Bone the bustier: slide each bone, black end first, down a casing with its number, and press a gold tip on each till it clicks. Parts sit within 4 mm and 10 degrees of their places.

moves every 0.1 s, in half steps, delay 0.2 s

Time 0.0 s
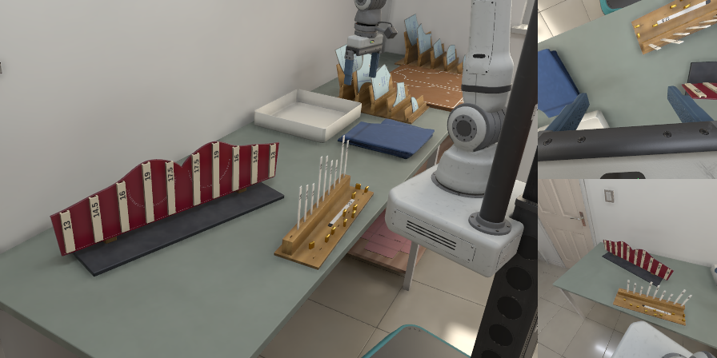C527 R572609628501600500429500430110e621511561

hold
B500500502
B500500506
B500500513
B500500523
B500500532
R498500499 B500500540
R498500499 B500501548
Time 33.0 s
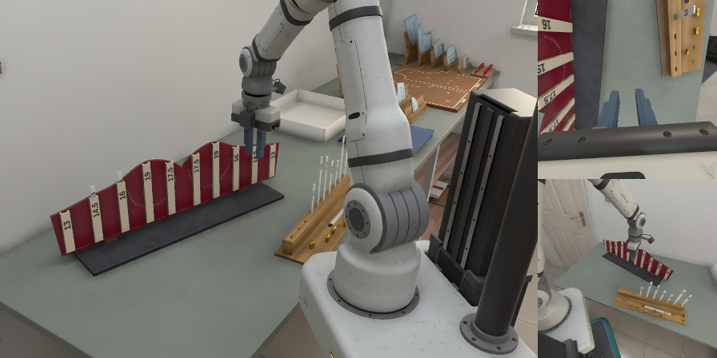C527 R499635546500600500584500445022e531520479

R606510536501490498500
R600526523501490498500
R573538503501492498500
R544538490
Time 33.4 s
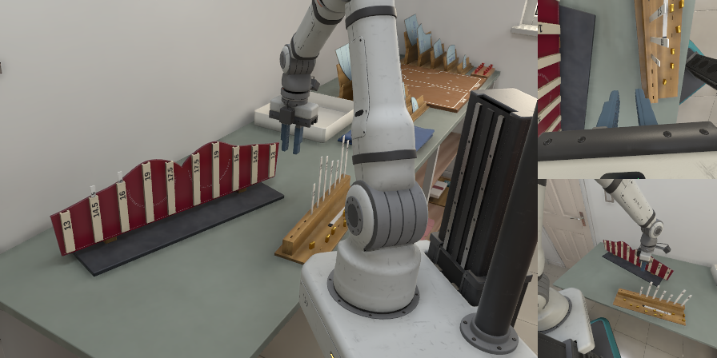C527 R522636554500600500587500451022e540520483

R519526490501498498500
hold
hold
hold
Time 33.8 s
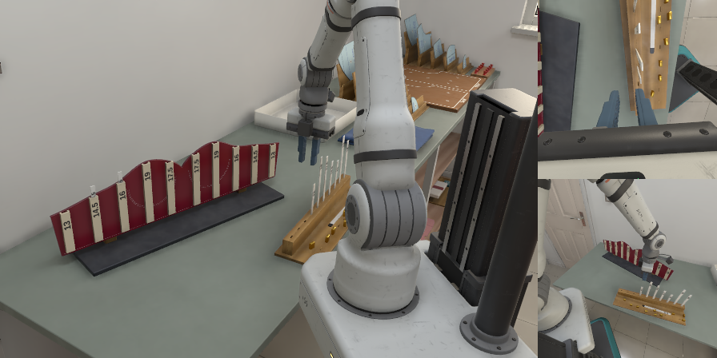C527 R530642553500600500589500454022e543521486

hold
hold
R513520492
R525540483
R528550482
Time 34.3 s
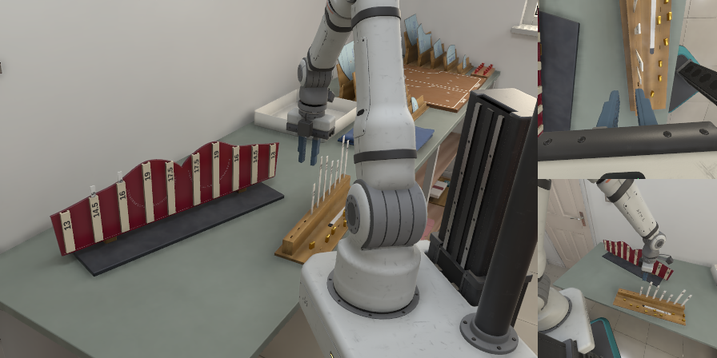C527 R530642553500600500589500454022e543521486

R521548488
R511544493
R503542497
R501538498
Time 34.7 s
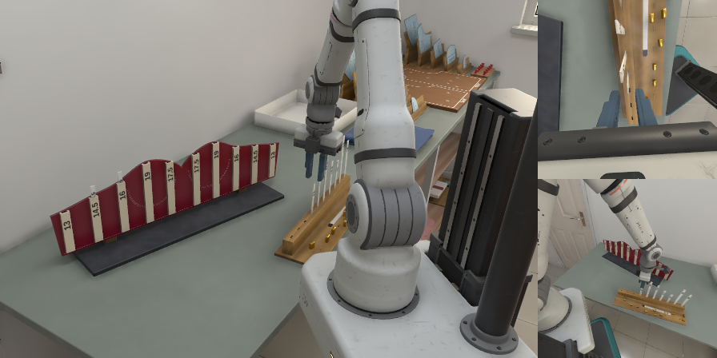C527 R535653550500600500589500454022e544523490

R501536498
R500522500
hold
hold
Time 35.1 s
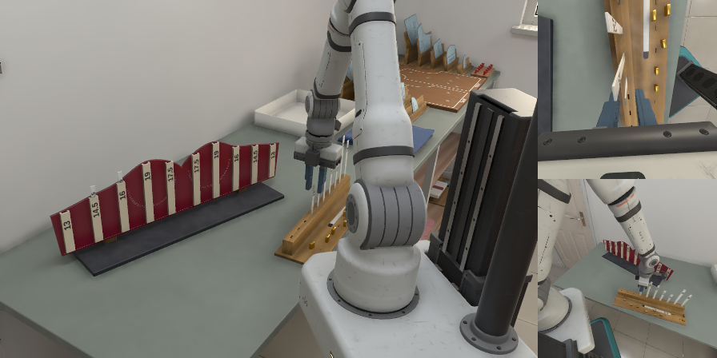C527 R536661549500600500589500454022e544527495

R500498500500500500478
hold
hold
hold
hold
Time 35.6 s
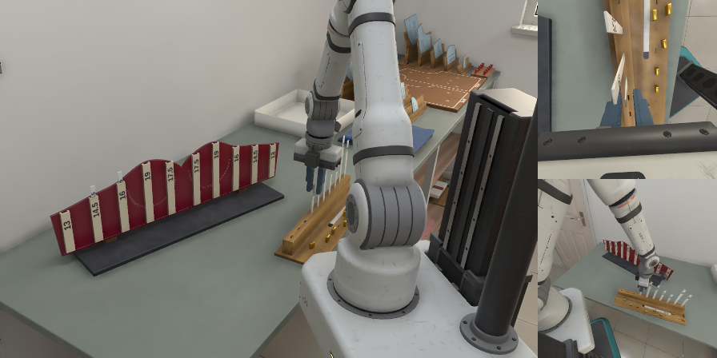C527 R536661550500600500589500454011e543527496

hold
hold
hold
R500474500
R500446500
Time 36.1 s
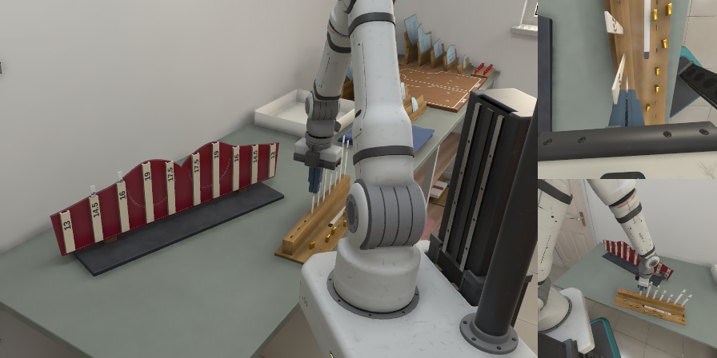C527 R535661550500600500589500454001e544527496

R501422498
R495412496
R468418489
R439436476500504500500
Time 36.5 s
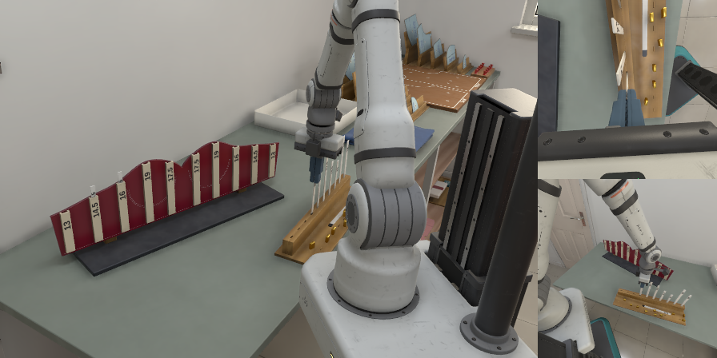C527 R536651549500600500589500454001e545523489

R413462464500506500500
R402478459497508501500
R399486457497508501500
R397488456500508500500
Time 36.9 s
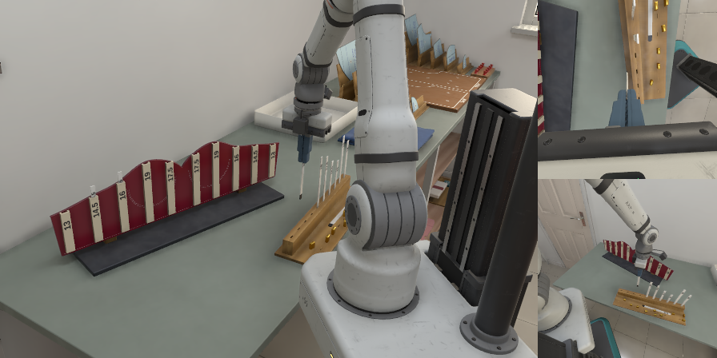C527 R524638545500600501587500452001e542518478

R397488456500506500500
R397488456499506502500
R399488457499508502500
R399488457499508502500
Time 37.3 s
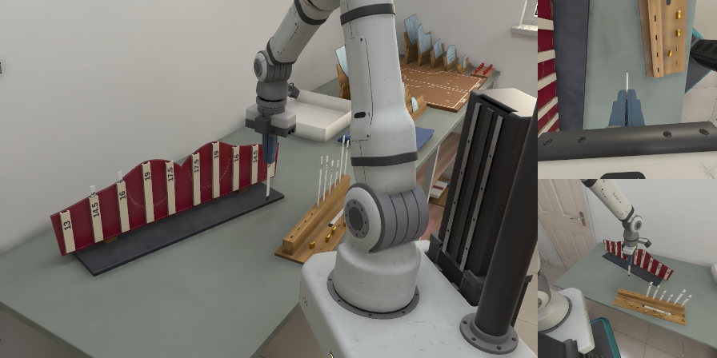C527 R503635536501600500585499447001e535517473

R397486456499508502500
R397488456499508502500
R397488456497508501500
R399488457497506501500
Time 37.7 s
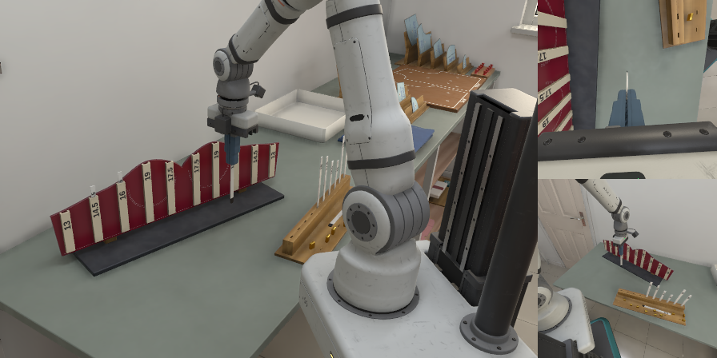C527 R481632527500600501582500442001e528517470

R399488457499506502500
R399488457500508500500
R399486457500508500500
R397488456499508502500
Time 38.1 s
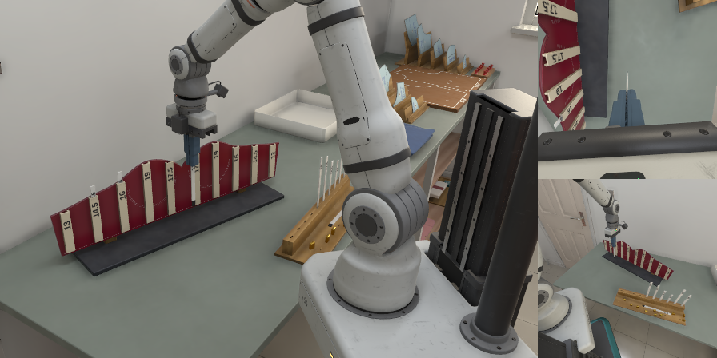C527 R459629518500600500578500438001e518520468

R399488457499506502500
R399486457499506502500
R399486457499508502500
R399488457500508500500
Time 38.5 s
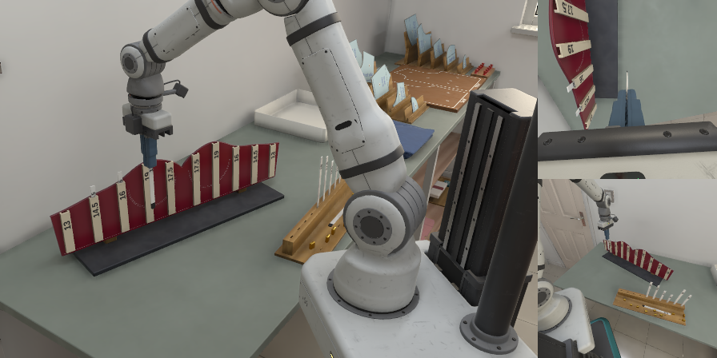C527 R438626509500600500575500434001e507524467

R398488459500508500500
R398490465499508502500
R405494481499508502500
R415500499499506502500
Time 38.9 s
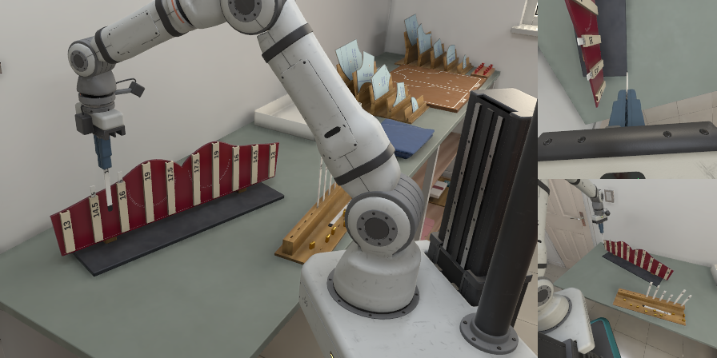C527 R416623500501600501571500429001e494532465

R433504514500504500500
R453506524500504500500
R476504519
R493502508
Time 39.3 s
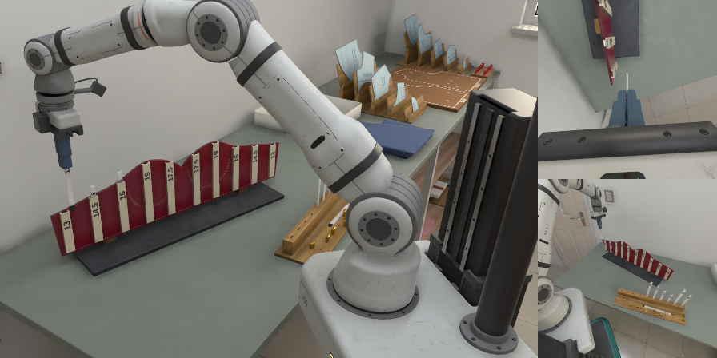C527 R398623499501600500567500426001e482544467

R500500500499500502500
hold
R499500502
R495504507
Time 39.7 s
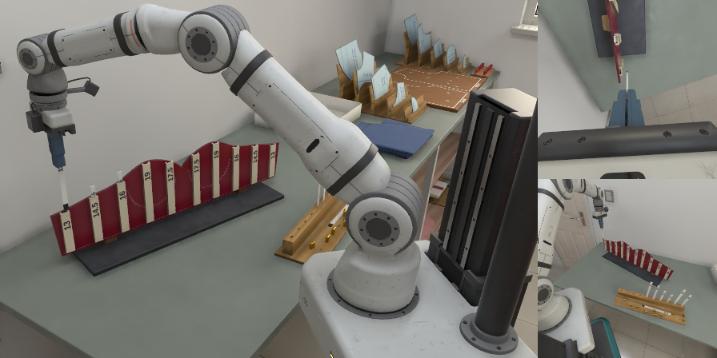C527 R394624501500600500567500425001e479548468

R489506513
R486510514
R490514511
R494516504501500498500
